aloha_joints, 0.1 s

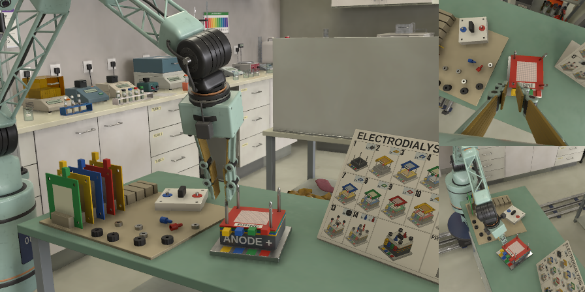R joints 28 40 81 18 66 -113, 823 -308 1010, 4 29 -96, 98 -21 -2, 25. Torso joints 36. Base. Camera 1005 -1465 1397, -15 96 -23, 99 15 -3
[0.481, 0.695, 1.408, 0.307, 1.160, -1.979, 0.14, 0.036, 0.000, 0.000, 0.000]

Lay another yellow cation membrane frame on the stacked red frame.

[0.410, 0.599, 1.553, 0.157, 1.077, -1.823, 0.14, 0.036, 0.000, 0.000, 0.000]
